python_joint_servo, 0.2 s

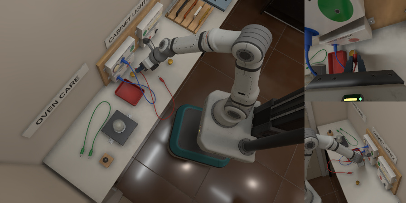R joints 17 17 123 65 26 -50, 579 -70 56, 54 25 -80, -28 -85 -45, 13. Torso joints 411. Base. Camera 440 406 1036, 2 -32 -95, -96 -26 6
arm.servo_j([0.305, 0.291, 2.150, 1.142, 0.455, -0.869])
arm.gripper.move(0.013)
torso.move(0.411)
base.move(0.000, 0.000, 0.000)

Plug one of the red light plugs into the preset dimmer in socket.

arm.servo_j([0.304, 0.301, 2.135, 1.133, 0.457, -0.859])
arm.gripper.move(0.000)
base.move(0.000, 0.000, -0.001)
